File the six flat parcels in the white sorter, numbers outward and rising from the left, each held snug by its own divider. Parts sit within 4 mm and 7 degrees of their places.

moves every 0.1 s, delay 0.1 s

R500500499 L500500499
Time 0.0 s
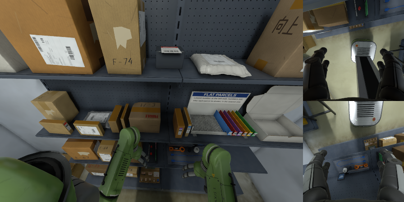C538 R566665294500600500403500526126t518426647i518574647m482574647r482426647e554623221 L478665315500600500597500474126t518574647i518426647m482426647r482574647e457624245 E516538

E510498
E535492
L500499500 E565484
E587479
E590478
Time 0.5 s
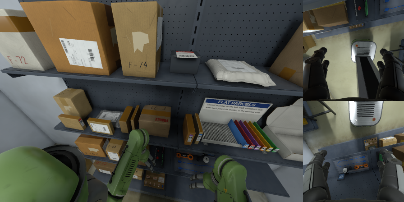C535 R578666279500600500411500546126t518426647i518574647m482574647r482426647e551624210 L498666318500600500589500454126t518574647i518426647m482426647r482574647e462626254 E528535

E570483
hold
hold
hold
hold
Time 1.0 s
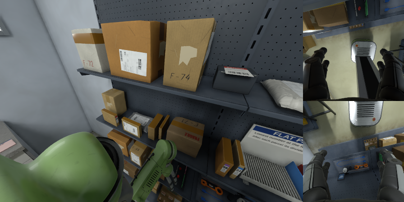C532 R588667259500600500425500566126t518426647i518574647m482574647r482426647e545625199 L519667317500600500575500434126t518574647i518426647m482426647r482574647e469627263 E542532

hold
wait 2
E493500
E475499
E447497
E415495
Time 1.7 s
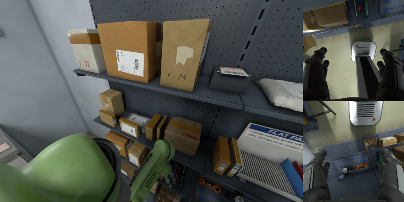C532 R585667266500600500420500559126t518426647i518574647m482574647r482426647e547625202 L512667318500600500580500441126t518574647i518426647m482426647r482574647e466627260 E537532

E386493
E362492
E347491
E341490
E345490
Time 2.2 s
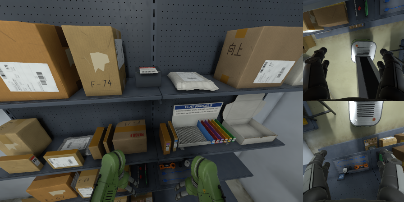C529 R540668310500600500400500492126t518426647i518574647m482574647r482426647e553626237 L451668300500600500600500508126t518574647i518426647m482426647r482574647e454628227 E496529

E357491
E379493
E407495
E441497
hold
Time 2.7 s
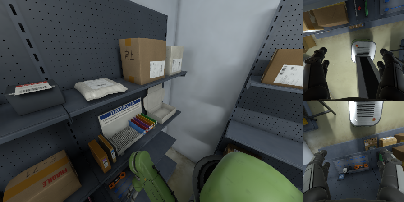C527 R486669315500600500424500435126t518426647i518574647m482574647r482426647e539627264 L418669256500600500576500564126t518574647i518426647m482426647r482574647e464629198 E460527

hold
hold
hold
hold
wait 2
B496502502
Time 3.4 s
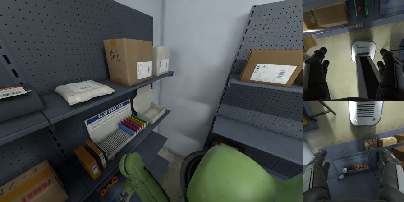C527 R482669314500600500426500432126t518426647i518574647m482574647r482426647e537627265 L417669252500600500574500568126t518574647i518426647m482426647r482574647e465629196 E458527

B488507507
B477513514
B467519520
B457524525
B450528529
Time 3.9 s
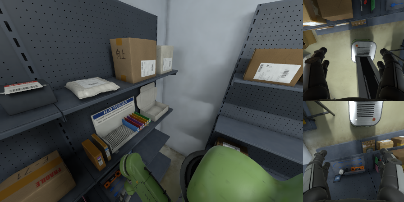C527 R482669313500600499426500432126t518426647i518574647m482574647r482426647e538627262 L418669250500600499574500568126t518574647i518426647m482426647r482574647e466628193 E458527

B446530532
B444530534
B444530534
B446529532
B451527529
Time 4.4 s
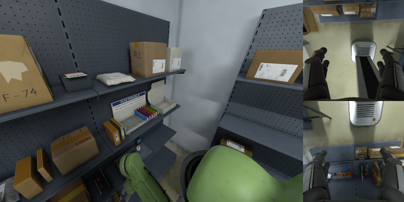C527 R482669315500600500426500432126t518426647i518574647m482574647r482426647e537627266 L417669252500600500574500568126t518574647i518426647m482426647r482574647e465629197 E458527

B458523525
B467518520
B477513514
B488507507
hold
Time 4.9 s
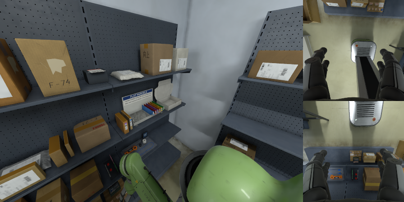C526 R482669316500600501426500432126t518426647i518574647m482574647r482426647e536627268 L417669253500600501574500568126t518574647i518426647m482426647r482574647e464629199 E458527

hold
hold
hold
hold
hold
